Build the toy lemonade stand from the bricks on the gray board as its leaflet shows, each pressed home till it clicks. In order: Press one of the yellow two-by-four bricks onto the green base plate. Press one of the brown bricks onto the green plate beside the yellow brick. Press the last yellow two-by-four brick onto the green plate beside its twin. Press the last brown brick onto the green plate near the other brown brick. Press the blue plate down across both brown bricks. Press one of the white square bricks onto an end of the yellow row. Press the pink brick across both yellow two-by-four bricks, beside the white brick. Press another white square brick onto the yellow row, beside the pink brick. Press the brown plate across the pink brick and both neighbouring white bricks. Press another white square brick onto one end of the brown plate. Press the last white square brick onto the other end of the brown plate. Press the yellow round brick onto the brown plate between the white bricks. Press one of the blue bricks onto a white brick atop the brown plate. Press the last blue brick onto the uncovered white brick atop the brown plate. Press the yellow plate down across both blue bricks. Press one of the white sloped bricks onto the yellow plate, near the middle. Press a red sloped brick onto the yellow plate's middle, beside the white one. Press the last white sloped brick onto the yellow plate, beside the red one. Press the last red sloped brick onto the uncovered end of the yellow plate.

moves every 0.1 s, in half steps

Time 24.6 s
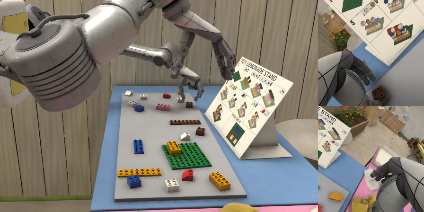C520 R523552441500600500600500508104t509490633i525612635m507613635r489613631e461531366 L536624616500600500401500511042t514478634i525420635m507420635r489457572e424564634

hold
L498512498
L498524498
L498528498
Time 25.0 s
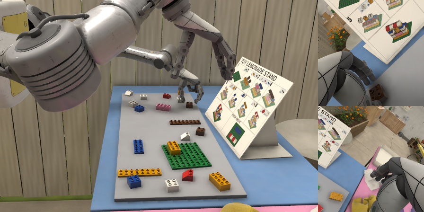C520 R523552441500600500600500508104t509490633i525612635m507613635r489613631e461531366 L536627615500600500401500511042t514478634i525420635m507420635r489457572e424565633

L498524500t500499500i500501500m500501500
L498514500t501495500i500504500m500505500
L498504498t501492500i500508500m500508500
Lt502490500i500510500m500510500
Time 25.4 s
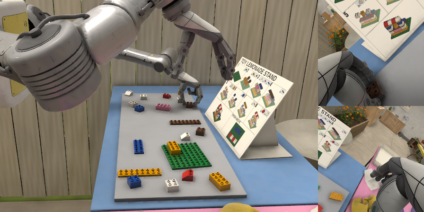C520 R523552441500600500600500508104t509490633i525612635m507613635r489613631e461531366 L536630616500600500401500511030t515472634i525426635m507426635r489457572e424567632

L500498498t500499500i500501500m500501500
Lt501489497i499503499m500505498r500500498e512494497
Lt502475492i499509497m499510495r500500497
L498498498t503467487i498515495m499515493r500500497
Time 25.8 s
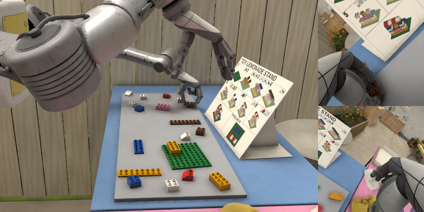C520 R523552441500600500600500508104t509490633i525612635m507613635r489613631e461531366 L536630616500600500401500511027t515470633i525427635m507427635r489456570e425566632

L497496497t503469488r500500497
L495484489t503469488i498517495m499517493r500500497
L496472472500498500500t503469488r500500497
L495470442500494500500t503469488r500500497
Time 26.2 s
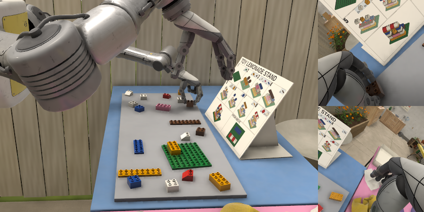C520 R523552441500600500600500508104t509490633i525612635m507613635r489613631e461531366 L536627611500600500400500509026t515469633i525427635m506428635r489456566e424565633

L493474411500492500500t503469488r500499497
L490478390502492502500t503469488m500516494r500499497
L491482375500490502500t502468488r500499497
L492484369500490500500t502469488r500499498
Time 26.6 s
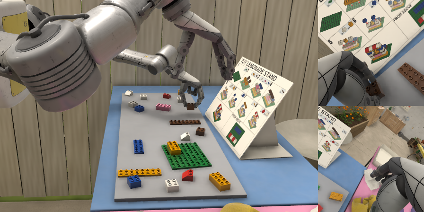C520 R523552441500600500600500508104t509490633i525612635m507613635r489613631e461531366 L534623586500600500400500502026t515469633i525428635m506428635r489455562e428570628

L490486369500490500500t502469488
L490486369500490500500t502469488r500498499
L490488369500490500500t502468488e558528438
L490492369500490500500t502468488
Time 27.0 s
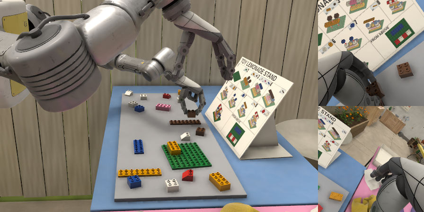C520 R523552441500600500600500508104t509490633i525612635m507613635r489613631e461531366 L532620558500600500400500494026t515469633i525428635m506428635r489453560e438578617

L492492371500490500500t502469488
L492492371500492500500t502469488
L490496369500492502500t502469488e557522406
L490498369500490500500t502468488e556518400
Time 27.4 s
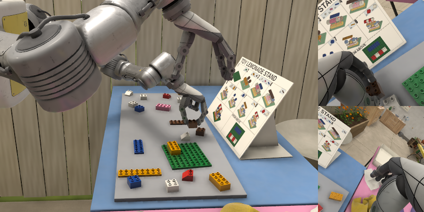C520 R523552441500600500600500508104t509490633i525612635m507613635r489613631e461531366 L531619529500600500401500486026t515470633i525428635m506428635r489453560e451584598

L491502373500490500500t501468488e549518395
L490512388500492500500t501469488e536518402
L490520410500492500500t501469488e523514417
L494526446t501469488
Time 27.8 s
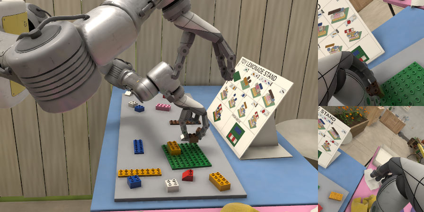C520 R523552441500600500600500508104t509490633i525612635m507613635r489613631e461531366 L529622507500600501402500480026t515470633i525428635m506428635r489453560e459588578

L497528478t501468488
L497518497t501468488
Lt501469488
Lt501469488
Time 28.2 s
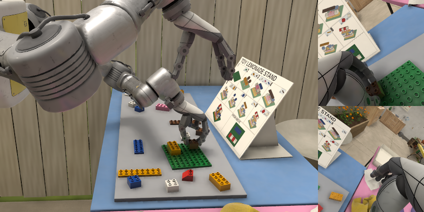C520 R523552441500600500600500509104t509490633i525612635m507613635r489613631e461531366 L529626504500600500402500480026t515470633i525428635m506428635r489453560e458590575

Lt501469488
Lt501469488
Lt501469488
L497498505t501469488
L497498507t500469488
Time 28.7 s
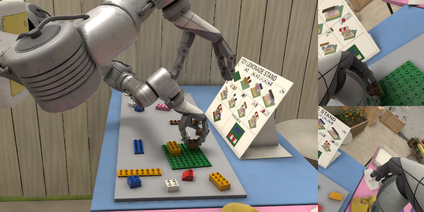C520 R523552441500600500600500508104t509490633i525612635m507613635r489613631e461531366 L529626504500600500402500480026t515470633i525428635m506428635r489453560e458590575

Lt500469488
Lt500469488
Lt500469488
Lt500469488
L496500501t500469488
L496502501498504498500t500469488
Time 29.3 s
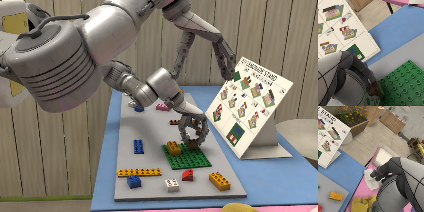C520 R523552441500600500600500508104t509490633i525612635m507613635r489613631e461531366 L529626505500600500402500480026t515470633i525428635m506428635r489453560e458590575

L497504503t500469488
L497506503498502498500t500469488i499516495
L497508503t500469488
L497506503t500469488
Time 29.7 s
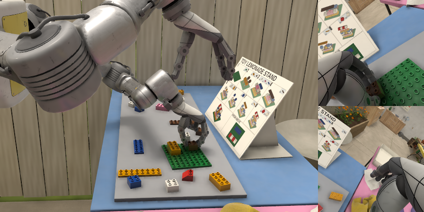C520 R523552441500600500600500509104t509490633i525612635m507613635r489613631e461531366 L529628505501600499402501482026t515470633i526428635m507428635r489453560e457591577

L498504502t499469488
Lt499469488
Lt499469488
Lt499469488
Lt499469488
L498504500t499469488
L498512500t499469488
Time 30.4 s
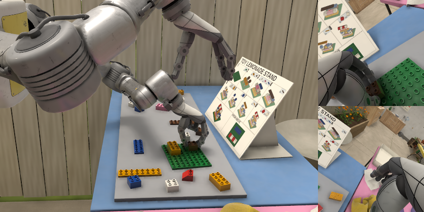C520 R523552441500600500600500508104t509490633i525612635m507613635r489613631e461531366 L529628505501600499402501482026t515470633i526428635m507428635r489453560e457592576

L498516500t499469488
L498518502t499469488
L498516502t499468488
Lt499468488
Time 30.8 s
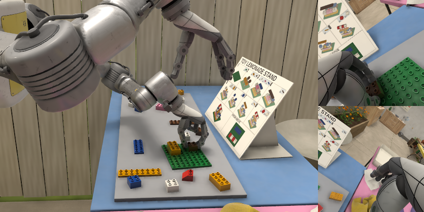C520 R523551441500600500600500509104t509490633i525612635m507613635r489613631e461531366 L529629505501600499402501482026t515470633i526428635m507428635r489453560e456592576

L498512500t499483495i499508498m500508497
L498506500t500501500i500500501m500501500
L498502502i500499500m500499500
L496498501
